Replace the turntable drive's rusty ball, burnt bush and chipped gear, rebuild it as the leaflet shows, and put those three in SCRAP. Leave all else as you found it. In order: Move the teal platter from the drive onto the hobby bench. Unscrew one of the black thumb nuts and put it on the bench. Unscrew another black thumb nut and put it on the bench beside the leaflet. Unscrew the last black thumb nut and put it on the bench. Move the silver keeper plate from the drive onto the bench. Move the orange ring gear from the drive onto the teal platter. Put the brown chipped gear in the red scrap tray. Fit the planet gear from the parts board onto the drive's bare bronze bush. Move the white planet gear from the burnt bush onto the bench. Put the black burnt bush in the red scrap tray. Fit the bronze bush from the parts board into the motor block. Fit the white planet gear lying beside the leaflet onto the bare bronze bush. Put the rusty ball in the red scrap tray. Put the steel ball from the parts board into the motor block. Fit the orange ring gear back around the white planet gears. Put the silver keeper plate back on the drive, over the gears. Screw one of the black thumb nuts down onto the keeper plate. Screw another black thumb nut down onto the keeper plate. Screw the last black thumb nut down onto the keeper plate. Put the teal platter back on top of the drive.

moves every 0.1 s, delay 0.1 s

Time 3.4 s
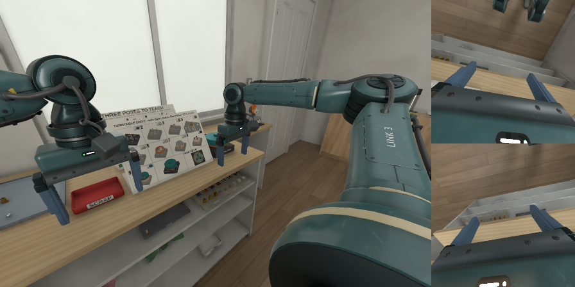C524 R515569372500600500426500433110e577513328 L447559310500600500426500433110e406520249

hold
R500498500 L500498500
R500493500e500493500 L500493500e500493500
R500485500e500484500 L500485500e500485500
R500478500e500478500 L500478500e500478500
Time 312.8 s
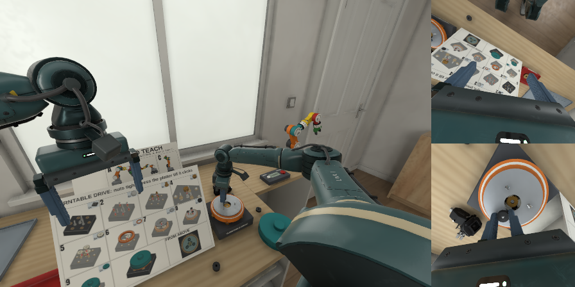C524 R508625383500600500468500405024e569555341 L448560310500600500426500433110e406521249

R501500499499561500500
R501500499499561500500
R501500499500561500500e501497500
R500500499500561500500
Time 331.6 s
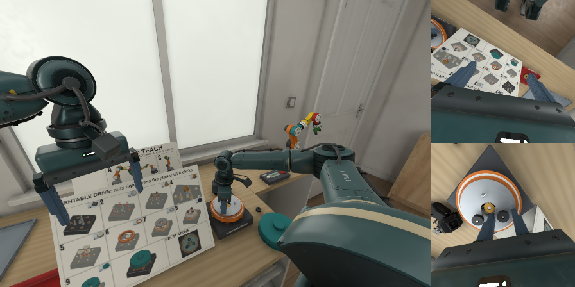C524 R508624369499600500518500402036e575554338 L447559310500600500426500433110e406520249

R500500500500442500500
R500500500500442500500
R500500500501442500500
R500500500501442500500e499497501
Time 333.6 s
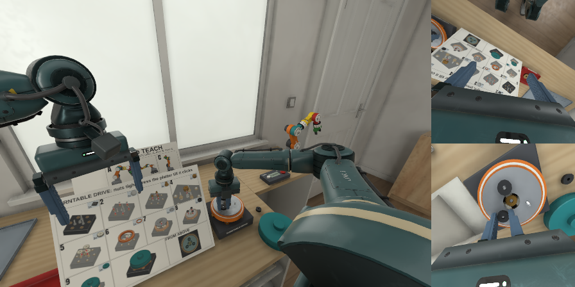C524 R508624369500600500600500499024e575554339 L447559310500600500426500433110e406520249

R500501500500563500500
R500501500500563500500
R500501500500563500500
R500501500500562500500e501497500
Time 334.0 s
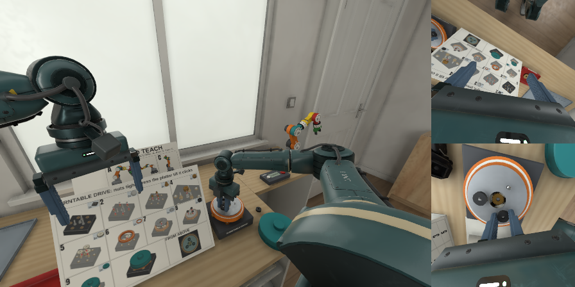C524 R508624369500600500570500428024e575554339 L447559310500600500426500433110e406520249

R500501500500562500500
R500501500499563500500
R500501500500563500500
R500501500500563500500
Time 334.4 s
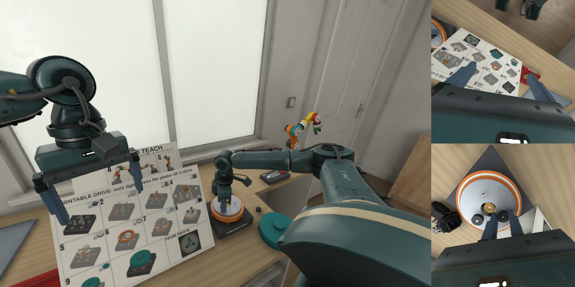C524 R508624369500600500477500403024e575554339 L447559310500600500426500433110e406520249

R500501500500563500500
R500501500500563500500
R500501500500563501500e500499500
R500501500500563501500
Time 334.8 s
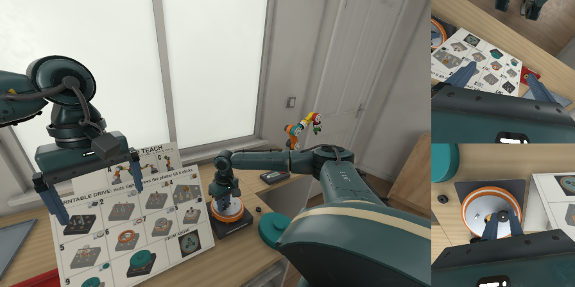C524 R508624369500600500409500458024e575555338 L447559310500600500426500433110e406520249

R500501500500562500500
R500501500500562500500
R500501500500563501500
R500501500500559501500e501497500
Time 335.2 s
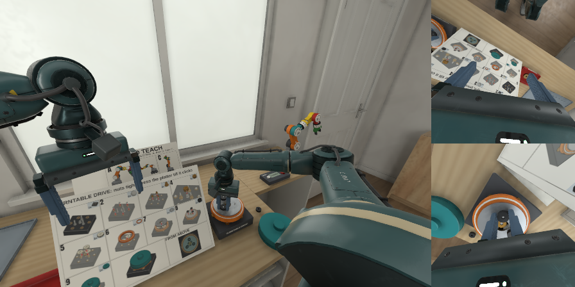C524 R508624369500600500410500544024e575555338 L447559310500600500426500433110e406521249

R500501500500538501500
R500501500500515500500
hold
hold
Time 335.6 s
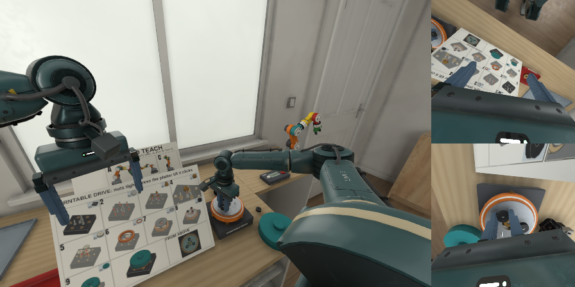C524 R508624369500600500430500572024e575554339 L447559310500600500426500433110e406520249

R500501500500475500512
R500500500500450500500
R500500500500437500500
R500500500500436500500
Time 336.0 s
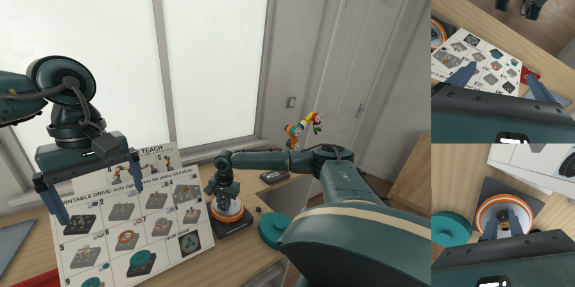C524 R508624369500600500403500524024e575554338 L447559310500600500426500433110e406520249

R500500500500437500500
R500500500500437500500
R500500500500437500500e501496500
R500500500500437500500
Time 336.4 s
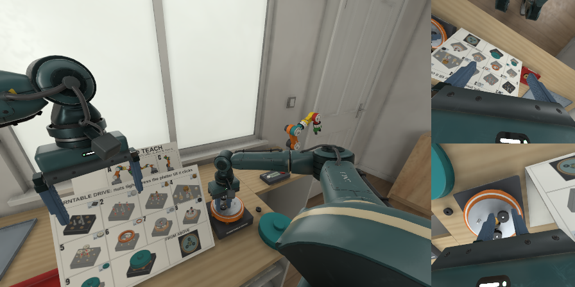C524 R508624369500600500415500448036e575555338 L447559310500600500426500433110e406520249

R500500501500437500500
R500501500500437500500
R500500500500438500500
R500499500500438500500
